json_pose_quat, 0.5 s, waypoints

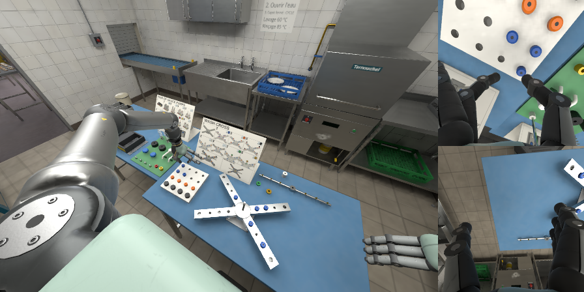R 397 -322 336, 0 0 -100, 0 100 0, 126, tips 0 -75 145, 23 74 147, 0 74 147, -23 74 147. L 532 534 87, 4 -8 -100, -43 90 -9, 34, tips 0 26 145, 23 -101 131, 0 -25 147, -23 -102 129. Base. Head 30 43. Camera 126 43 785, 63 37 -69, 50 -86 0
{"right": {"position": [0.397, -0.322, 0.336], "rotation": [0.001, 0.001, -1.000, 0.001], "gripper": 0.126, "thumb": [0.000, -0.075, 0.145], "index": [0.023, 0.074, 0.147], "middle": [0.000, 0.074, 0.147], "ring": [-0.023, 0.074, 0.147]}, "left": {"position": [0.532, 0.534, 0.087], "rotation": [0.008, -0.223, 0.974, -0.044], "gripper": 0.034, "thumb": [0.000, 0.026, 0.145], "index": [0.023, -0.101, 0.131], "middle": [0.000, -0.025, 0.147], "ring": [-0.023, -0.102, 0.129]}, "base": [0.000, 0.000, 0.000], "head": [0.528, 0.757]}

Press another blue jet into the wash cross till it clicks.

{"left": {"position": [0.535, 0.557, 0.084], "rotation": [0.010, -0.223, 0.974, -0.042], "index": [0.023, -0.103, 0.129], "ring": [-0.023, -0.102, 0.130]}}
